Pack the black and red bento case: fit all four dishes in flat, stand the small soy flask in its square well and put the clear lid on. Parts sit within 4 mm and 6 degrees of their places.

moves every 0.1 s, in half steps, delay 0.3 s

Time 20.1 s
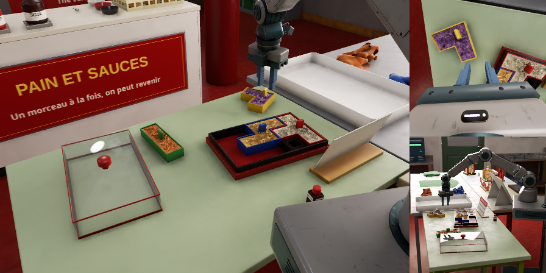C534 R547608480506599510573502432033e562507400

R507520534503490497500
R502512516
hold
hold
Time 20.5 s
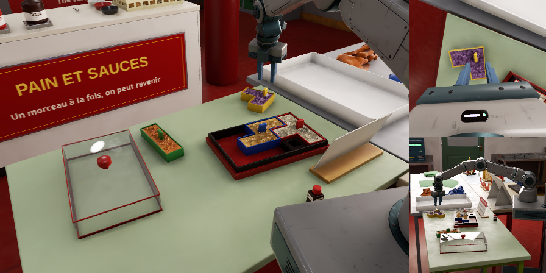C534 R550611497509599513584500446033e564526408

hold
R500514500
R498528499
R498536499
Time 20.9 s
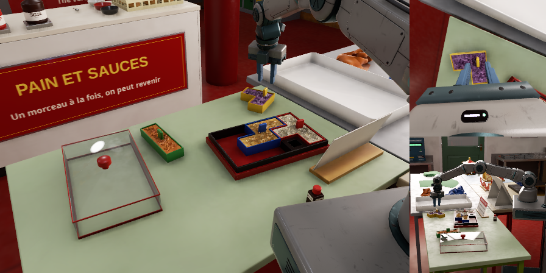C534 R551613499509599514585500447033e564530409

R500534500503498499500
R501534498
R501528498500500500500
R500516500
